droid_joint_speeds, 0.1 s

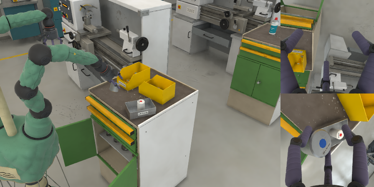R joints 34 -28 32 108 -37 25 117, 390 -513 887, 45 -35 -82, 64 -51 57, 69. L joints -37 32 -1 70 -16 91 39, 492 -56 1030, 0 0 -100, 0 100 0, 102. Torso joints 304. Camera -917 -928 1707, 82 17 -55, 19 -98 -1

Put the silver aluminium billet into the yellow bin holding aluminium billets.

[-0.07, 0.52, 0.22, -0.88, -0.60, 0.33, 0.99, 0.71, 0.00, -0.01, 0.00, 0.01, 0.00, 0.00, 0.00, 0.00, 0.000]
